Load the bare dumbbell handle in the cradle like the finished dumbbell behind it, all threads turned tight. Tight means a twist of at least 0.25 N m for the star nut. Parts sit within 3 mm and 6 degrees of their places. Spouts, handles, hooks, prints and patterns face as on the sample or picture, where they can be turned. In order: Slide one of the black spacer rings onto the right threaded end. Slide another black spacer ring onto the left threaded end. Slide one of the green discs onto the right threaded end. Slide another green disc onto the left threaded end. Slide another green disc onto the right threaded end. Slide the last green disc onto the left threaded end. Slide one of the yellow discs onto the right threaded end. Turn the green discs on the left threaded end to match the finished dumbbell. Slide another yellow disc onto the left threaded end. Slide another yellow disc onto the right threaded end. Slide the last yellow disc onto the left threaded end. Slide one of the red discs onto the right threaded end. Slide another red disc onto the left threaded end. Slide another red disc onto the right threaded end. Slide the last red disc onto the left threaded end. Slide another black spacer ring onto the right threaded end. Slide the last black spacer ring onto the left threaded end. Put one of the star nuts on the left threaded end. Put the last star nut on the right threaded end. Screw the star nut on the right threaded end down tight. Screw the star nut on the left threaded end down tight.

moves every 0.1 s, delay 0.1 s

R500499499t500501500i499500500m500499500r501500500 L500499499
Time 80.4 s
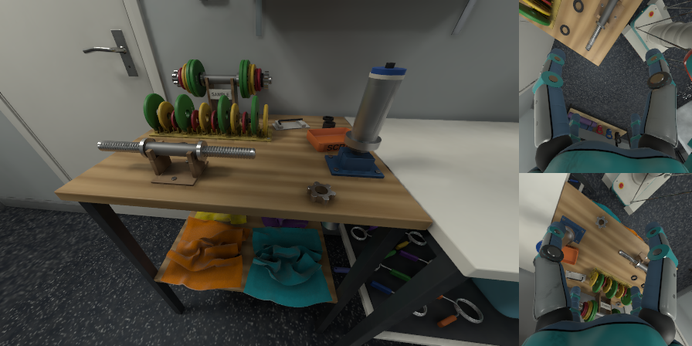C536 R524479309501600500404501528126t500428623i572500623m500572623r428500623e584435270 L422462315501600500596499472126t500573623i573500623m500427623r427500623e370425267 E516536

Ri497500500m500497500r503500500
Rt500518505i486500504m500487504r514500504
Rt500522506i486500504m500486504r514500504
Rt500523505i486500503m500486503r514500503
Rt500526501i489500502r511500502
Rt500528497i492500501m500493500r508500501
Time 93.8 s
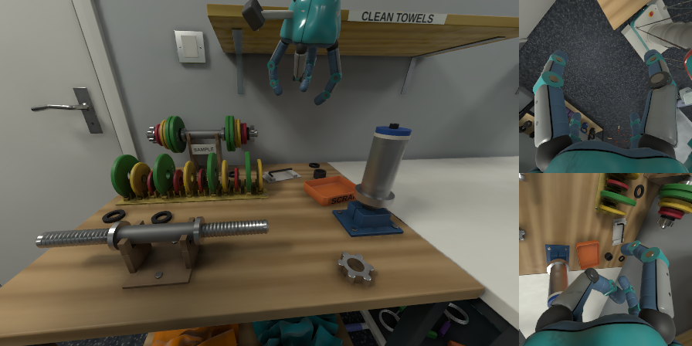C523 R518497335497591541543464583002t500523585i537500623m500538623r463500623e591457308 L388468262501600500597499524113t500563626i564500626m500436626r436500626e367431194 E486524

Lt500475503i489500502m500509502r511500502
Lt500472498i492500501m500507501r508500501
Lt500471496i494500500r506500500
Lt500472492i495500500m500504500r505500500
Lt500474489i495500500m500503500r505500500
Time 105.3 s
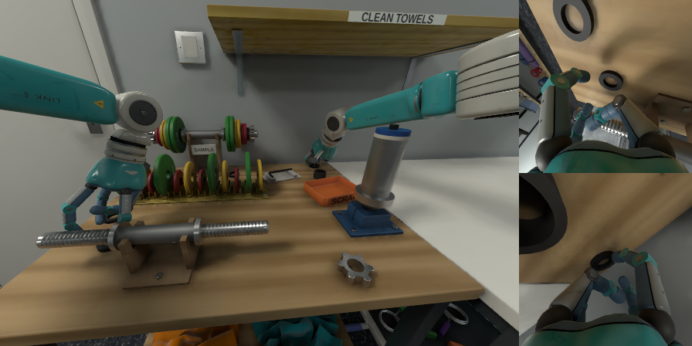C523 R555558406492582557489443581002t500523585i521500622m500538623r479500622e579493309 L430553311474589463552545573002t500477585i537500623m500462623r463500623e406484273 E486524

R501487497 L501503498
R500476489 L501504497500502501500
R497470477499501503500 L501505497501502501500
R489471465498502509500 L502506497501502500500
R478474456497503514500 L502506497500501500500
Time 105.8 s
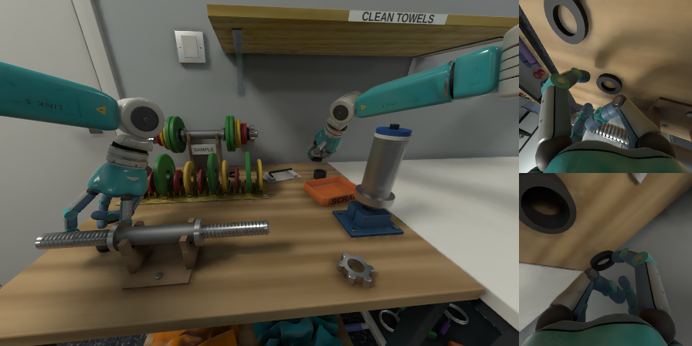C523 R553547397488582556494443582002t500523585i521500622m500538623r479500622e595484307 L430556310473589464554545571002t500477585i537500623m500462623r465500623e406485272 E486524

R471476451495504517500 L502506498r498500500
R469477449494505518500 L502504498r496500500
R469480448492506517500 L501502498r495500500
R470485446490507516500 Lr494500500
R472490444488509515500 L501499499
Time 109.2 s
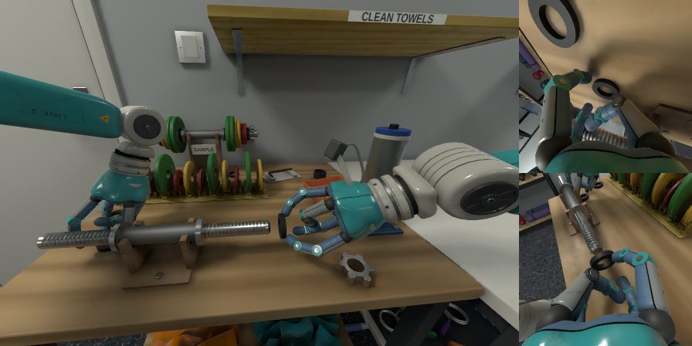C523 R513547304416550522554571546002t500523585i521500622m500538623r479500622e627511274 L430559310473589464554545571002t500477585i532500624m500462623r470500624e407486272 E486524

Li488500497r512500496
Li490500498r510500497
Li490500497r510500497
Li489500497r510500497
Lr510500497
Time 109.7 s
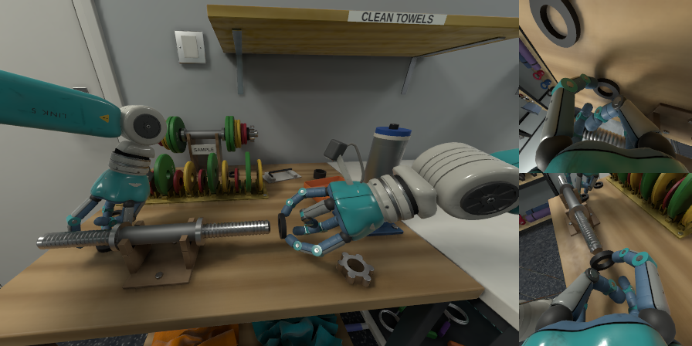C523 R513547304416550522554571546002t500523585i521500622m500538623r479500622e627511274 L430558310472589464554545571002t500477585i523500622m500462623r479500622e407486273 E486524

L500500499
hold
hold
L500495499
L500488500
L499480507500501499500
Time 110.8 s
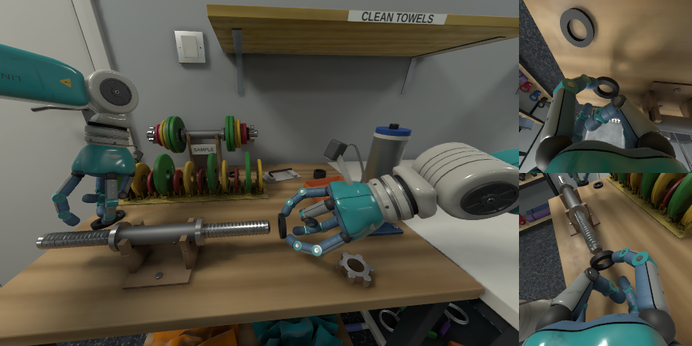C523 R513547304416550522554571546002t500523585i521500622m500538623r479500622e627511274 L427548313498596471567523571002t500477585i523500623m500462623r480500622e393481266 E486524

L488496493507504469500
L488497494507504469500
L488499496507504470500
L488500498508503471500
L486500496509504470500
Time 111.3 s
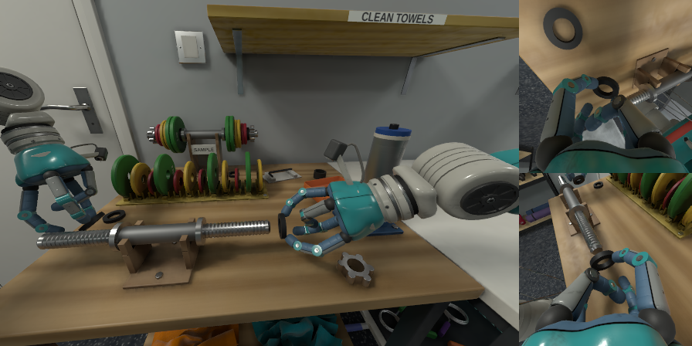C523 R513547304416550522554571546002t500523585i521500622m500538623r479500622e627511274 L421547310550585483570472565002t500477585i523500623m500462623r480500622e377490251 E486524

L483499492509505469500
L479497485508505470500
L476495478508506473500
L477495473507506476500
L482497473506505479500
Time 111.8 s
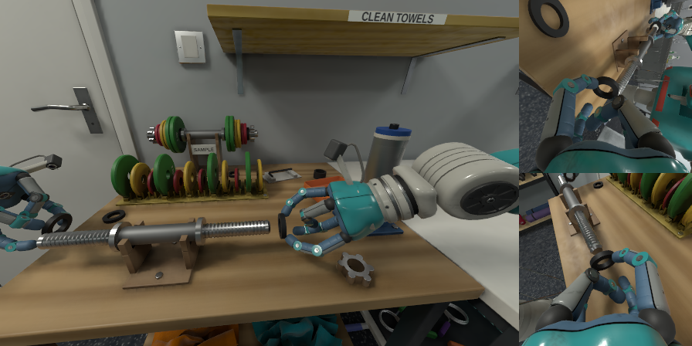C523 R513547304416550522554571546002t500523585i521500622m500538623r479500622e627511274 L411545301586550486549430552002t500477585i523500623m500462623r480500622e372502239 E486524

L493502483503504487500
L503505494501502495500
L506503499
hold
hold
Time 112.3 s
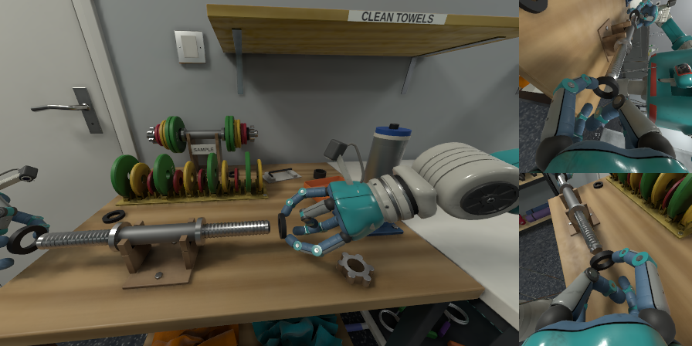C523 R513547304416550522554571546002t500523585i521500622m500538623r479500622e627511274 L410546297591539485541423548002t500477585i523500623m500462623r480500622e372505236 E486524

hold
hold
hold
L500499499
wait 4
R498498499
R496498499500499501500
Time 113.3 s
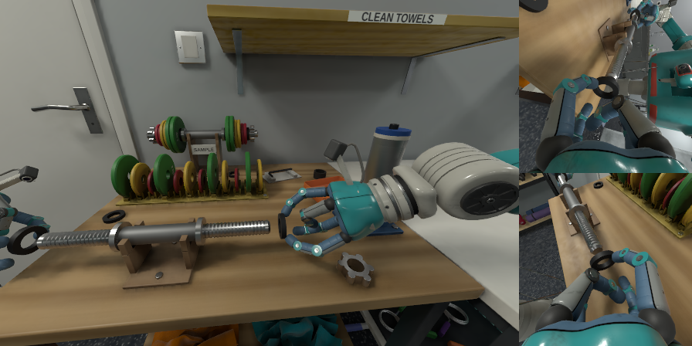C523 R513547304416550522554571546002t500523585i521500622m500538623r479500622e626511274 L410547297591540485542423548002t500477585i523500623m500462623r480500622e372505236 E486524

R495498499
R495499499500499501500
R495499499500499501500
R495498499500499501500
R495498499
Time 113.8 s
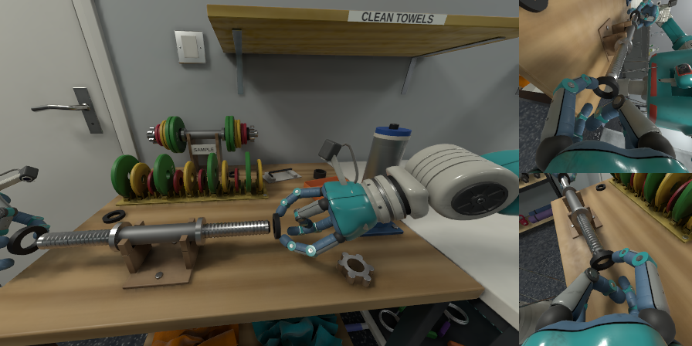C523 R510547304415548520552572547002t500523585i521500622m500538623r479500622e625512275 L410547297591540485542423548002t500477585i523500623m500462623r480500622e372505236 E486524

R496499499
R496499499
R495499499
R495499499
R495498499
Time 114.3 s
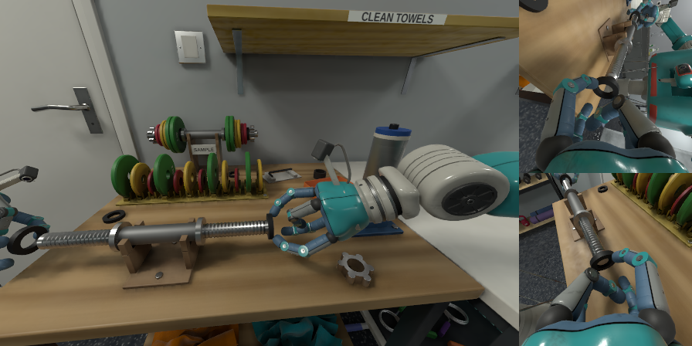C523 R507547304414548520551572547002t500523585i521500622m500538623r479500622e622515276 L410547297591540485542423548002t500477585i523500623m500462623r480500622e372505236 E486524

R495498499
R495499499
R496499499
R496499499
R495498499
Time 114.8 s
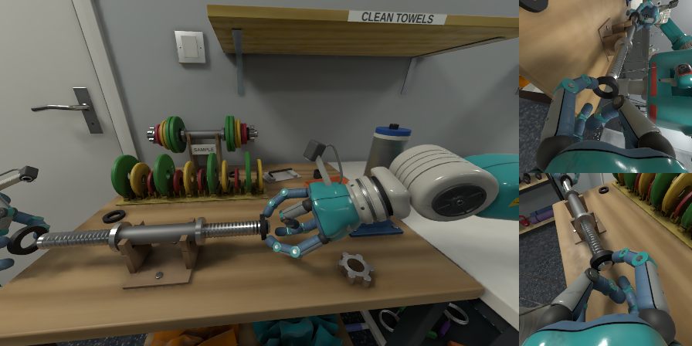C523 R504547303415548520551572547002t500523585i521500622m500538623r479500622e620517276 L410547297591540485542423548002t500477585i523500623m500462623r480500622e372505236 E486524

R495498499
R495499499
R496499499
hold
hold
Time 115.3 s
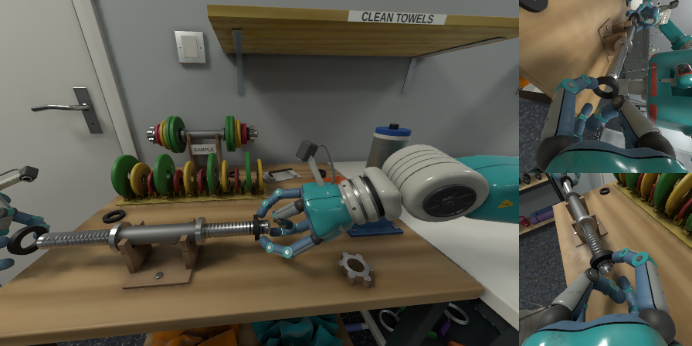C523 R502547303415548520551572547002t500523585i521500622m500538623r479500622e618519277 L410547297591540485542423548002t500477585i523500623m500462623r480500622e372505236 E486524

hold
Ri507500500r493500500
Ri506500499r494500499
hold
Ri508500500r492500500
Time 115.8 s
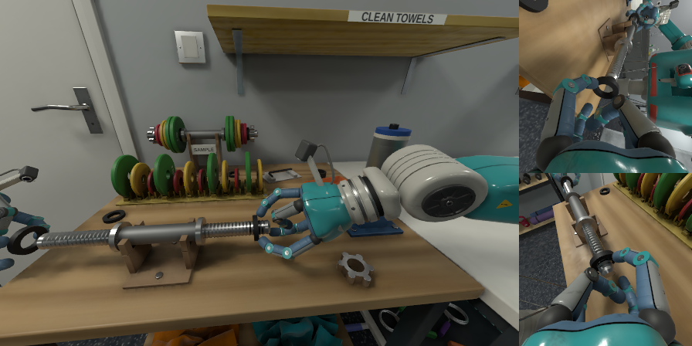C523 R502547303414548520551572547002t500523585i525500622m500538623r475500622e618519277 L410547297591540485542423548002t500477585i523500623m500462623r480500622e372505236 E486524

Ri510500501r490500501
Ri509500502r490500502
hold
Rr497500501
Rr499500500
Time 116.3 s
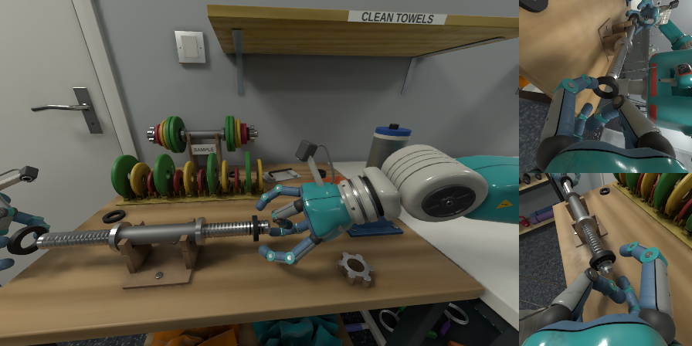C523 R502547303415548520551572547002t500523585i536500624m500538623r464500623e618519276 L410547297591540485542423548002t500477585i523500623m500462623r480500622e372505236 E486524

hold
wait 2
R505498500e505493502
R511498500
R518499501
R523498501
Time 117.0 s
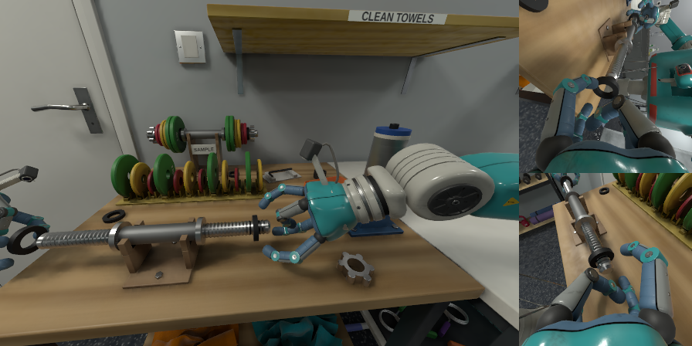C523 R505546303414548520551572547002t500523585i536500624m500538623r464500623e622514276 L410547297591540485542423548002t500477585i523500623m500462623r480500622e372505236 E486524

R522491501
R518484501
R512483500
R507486500
R503492500
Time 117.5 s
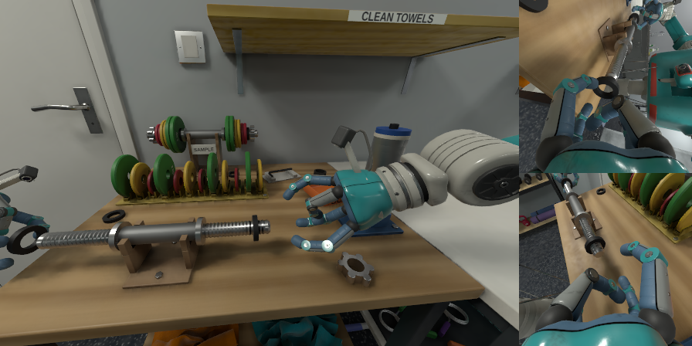C523 R515541304415548520551572547002t500523585i536500624m500538623r464500623e630504275 L410546297591540485542423548002t500477585i523500623m500462623r480500622e372505236 E486524

hold
hold
hold
R497496505502499495500t500492514i491500500m500489500r509500500
R492492513504498489500t500465533
R486488524507497481500t500453535
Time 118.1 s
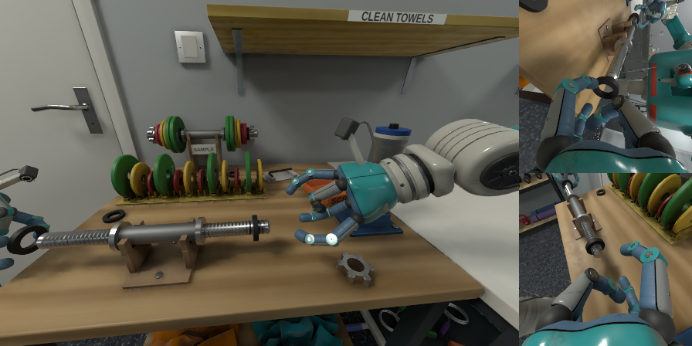C523 R514539306417552520554568549002t500520592i533500624m500535624r467500623e627502280 L410546297591540485542423548002t500477585i523500623m500462623r480500622e372505236 E486524

R481485533509495474500e460477550
R479482537511495470500e449469554
R478482538512495469500t500491502e443469548
R478481537512495469500
R478481537511495469500
